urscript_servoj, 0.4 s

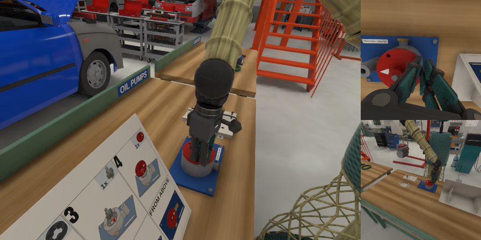R joints 127 14 42 117 -65 -45 -77, 605 12 94, 0 1 -100, 44 90 0, 8. Torso joints 673. Base. Camera 633 422 477, 8 -83 -55, -99 -14 8
servoj([2.2158, 0.2394, 0.7316, 2.0429, -1.1350, -0.7767, -1.3441])
rq_move(237)
set_torso([0.673])
set_base([0.000, 0.000, 0.0000])

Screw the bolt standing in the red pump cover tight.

servoj([2.3051, 0.1027, 0.6047, 2.0166, -0.9284, -0.6367, -0.5451])
rq_move(243)
set_base([0.000, 0.000, 0.0003])
